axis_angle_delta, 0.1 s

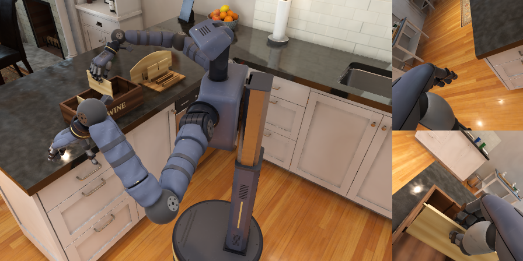R 651 -122 1117, 13 17 -98, 33 92 20, 0, tips 16 44 123, 23 59 124, 3 59 126, -12 65 122, -27 67 109. L 369 487 1218, 0 0 -100, -100 0 0, 96, tips 15 12 123, 21 -106 124, 4 -106 125, -13 -107 122, -28 -104 102. Base. Camera -163 1043 1860, 22 -76 -62, -96 -28 1

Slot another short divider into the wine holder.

right position: 0.0 0.0 -0.6; rotation: -0.97 -0.23 -0.01 0.1; gripper: 0.0; thumb: 0.1 2.1 -1.0; index: -0.1 -1.1 -0.4; middle: 0.1 -0.9 -0.4; ring: 0.0 0.0 0.0; little: 0.0 0.0 0.0
left position: 0.0 0.0 0.0
base: 0.0 0.0 0.0
